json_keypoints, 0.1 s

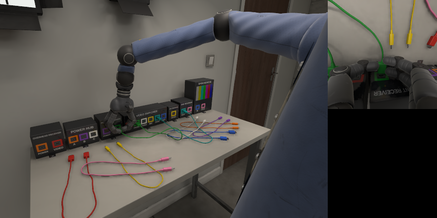R 833 -27 41, 6 16 -98, 1 99 16, 11, tips 0 -19 158, 15 10 159, -15 18 160. Base. Camera 82 250 423, 77 -55 -33, -58 -81 0
{"arm": {"points": [826.0, -47.0, 159.4, 832.8, -42.5, 38.7, 833.0, -12.2, 43.7], "thumb": [0.0, -19.4, 158.1], "index": [15.2, 9.9, 159.4], "middle": [-15.2, 17.8, 160.1]}, "base": [0.0, 0.0, 0.000]}

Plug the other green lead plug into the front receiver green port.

{"arm": {"points": [830.6, -47.8, 159.6, 837.7, -38.0, 39.8, 837.9, -18.2, 43.1], "thumb": [0.0, -6.3, 150.8], "index": [15.2, -0.7, 153.9], "middle": [-15.2, 4.9, 154.0]}}
